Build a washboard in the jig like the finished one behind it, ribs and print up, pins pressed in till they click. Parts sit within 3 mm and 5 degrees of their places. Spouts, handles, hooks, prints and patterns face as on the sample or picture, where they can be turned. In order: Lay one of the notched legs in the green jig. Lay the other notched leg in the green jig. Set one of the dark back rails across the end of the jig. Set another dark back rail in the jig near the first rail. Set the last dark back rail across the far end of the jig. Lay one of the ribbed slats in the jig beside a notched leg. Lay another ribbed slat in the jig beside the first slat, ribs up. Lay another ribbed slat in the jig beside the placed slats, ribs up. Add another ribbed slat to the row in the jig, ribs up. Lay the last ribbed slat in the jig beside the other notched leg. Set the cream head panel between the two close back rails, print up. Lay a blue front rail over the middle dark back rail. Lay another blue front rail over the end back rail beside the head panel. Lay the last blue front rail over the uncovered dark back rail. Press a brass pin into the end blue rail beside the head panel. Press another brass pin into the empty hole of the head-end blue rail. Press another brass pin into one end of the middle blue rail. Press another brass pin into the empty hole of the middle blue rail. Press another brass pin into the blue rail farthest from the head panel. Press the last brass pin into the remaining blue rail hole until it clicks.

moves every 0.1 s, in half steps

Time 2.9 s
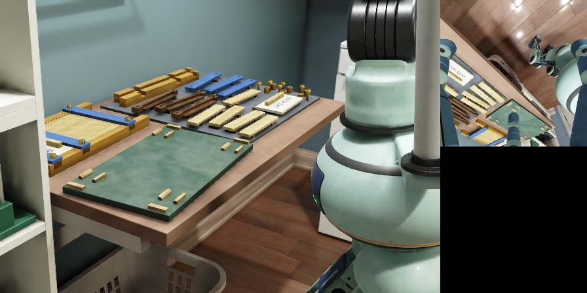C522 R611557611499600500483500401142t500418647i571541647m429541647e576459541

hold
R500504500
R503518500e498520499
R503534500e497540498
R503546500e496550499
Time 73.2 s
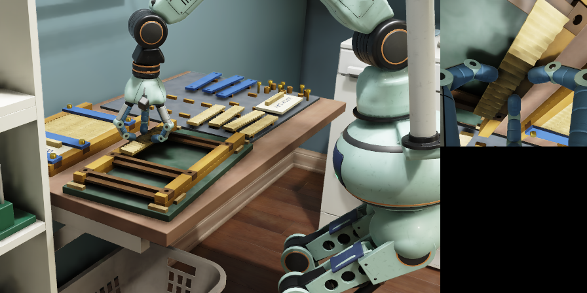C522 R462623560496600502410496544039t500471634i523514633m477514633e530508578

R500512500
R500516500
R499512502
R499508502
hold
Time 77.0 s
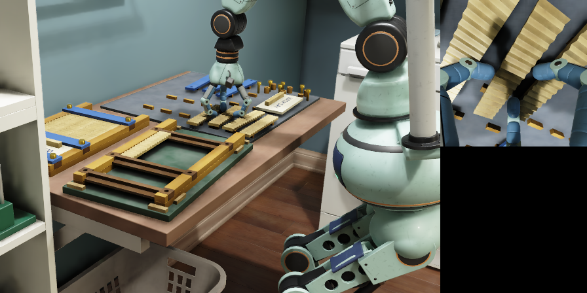C522 R509631629500600499410500543051t500466635i529517635m471517635e548494609

hold
Rt500507498i495497498m505497498
R500502500t500513498i490494498m510494498
hold
Rt500498500i495497499m501499499
Rt500495500m501497498
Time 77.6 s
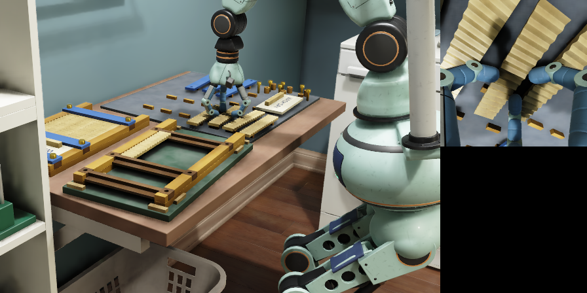C522 R509631629500600499410500543039t500472634i522515634m478515634e548494609

Rt500497499i497496497m503496497
Ri499497498
Rt500501499i498498498m504498498
R500502500t500502499m502498499
Rm501498500
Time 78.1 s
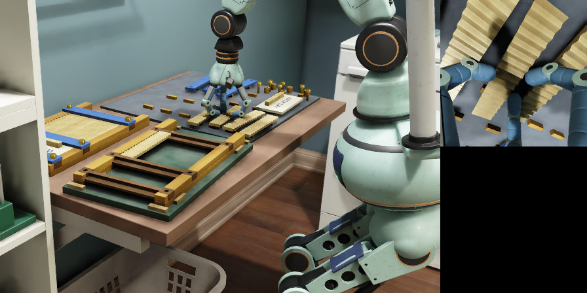C522 R509632629500600499410500543036t500468633i520512632m480513631e547494609

Ri499498500
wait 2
R500486497
R496470492
R485458470t500502499i499499499m502498499
R468452444502500501500
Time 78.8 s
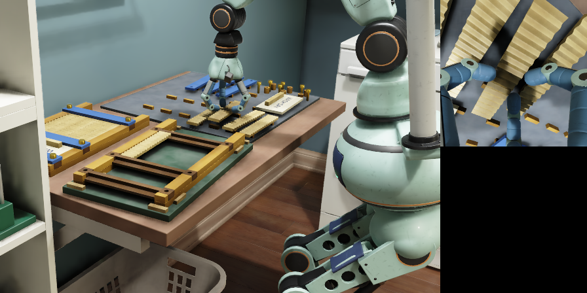C522 R507626626500600499410500543036t500468633i520512632m480512632e551491606

R453464416
R444482398500500503500
R442494391500500503500
R442500391500500503500
R440502390499500504500
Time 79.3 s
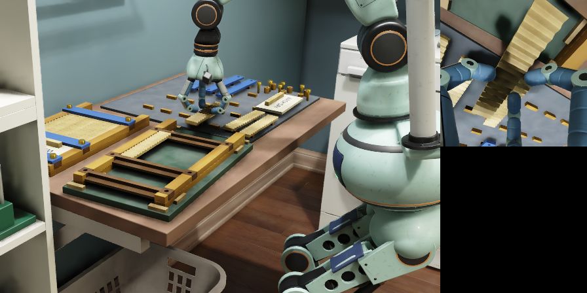C522 R493621600498600502410498544035t500468633i519512632m481512632e549491595

R441500388499500504500
R443500390
R442502394499500504500
R442504394
R448504400
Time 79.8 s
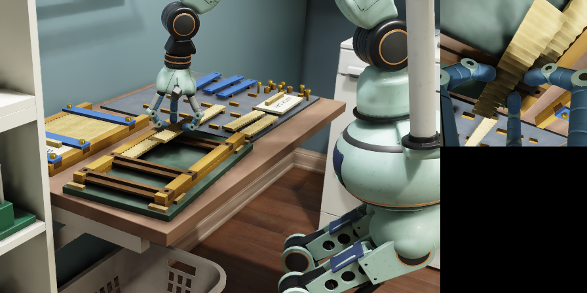C522 R477621570496600503410495544035t500468633i519512632m481512632e539498584

R457506421500500503500
R468508441
R482508466
R494510488
R498506499
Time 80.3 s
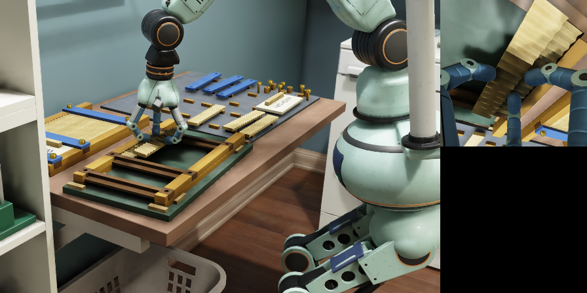C522 R469623556495600503410494544035t500468633i519512632m481512632e534504577

R499502502499498502500
hold
hold
R500504500500500497500
R497506500500498493500
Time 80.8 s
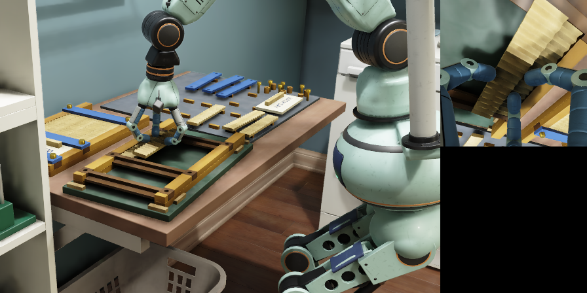C522 R469623557495600503410494543035t500468633i519512632m481512632e534504577

R497512500499498494500
R499516502i500498500m500498499
R499512502
R499506502
hold
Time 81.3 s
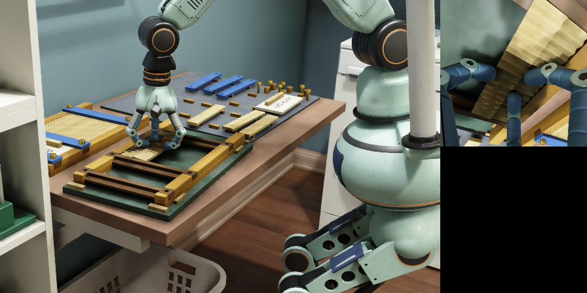C522 R469626557497600502409496542035t500468633i519512632m481512632e532507577

hold
Rt500502499i500499500m500499500
Rt500501500
Rt500499501i501501500m499501500
R499498502t500496504i503502500m497502500
R499490502t500494507i505503500m495503500
R501484508t500500501i508505502m492505502
R512484532t500502498m493504503
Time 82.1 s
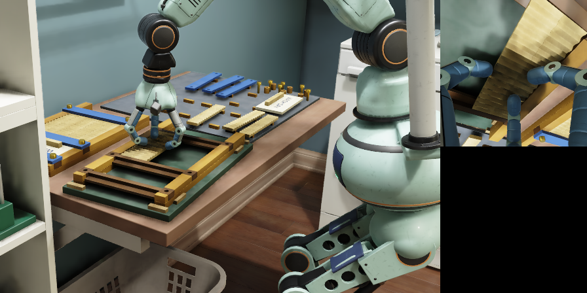C522 R469624558497600502409496542045t500463638i524514632m477514632e533506577

R522486559t500503496i505503502m494503502
R531490585500502497500m497501501
R536494603
R540498611
R540500611500502497500
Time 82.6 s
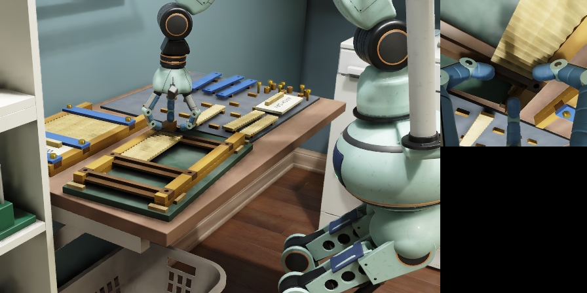C522 R477622581498600502410497543050t500467634i528517634m471517634e539498588

R542500615
R540500613
R540500613500502497500
R538502610
R539506605
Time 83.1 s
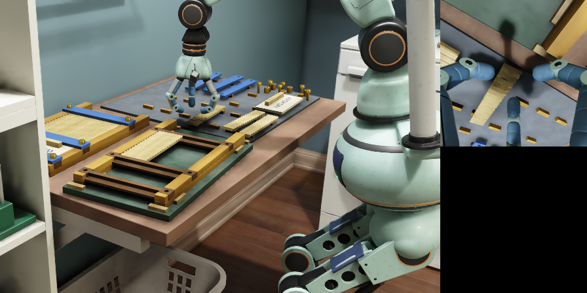C522 R489622612499600500410500544051t500466634i528517634m471517634e545495601

R535510597501500498500
R528518575
R519526550
R509522526501502498500
R501514508
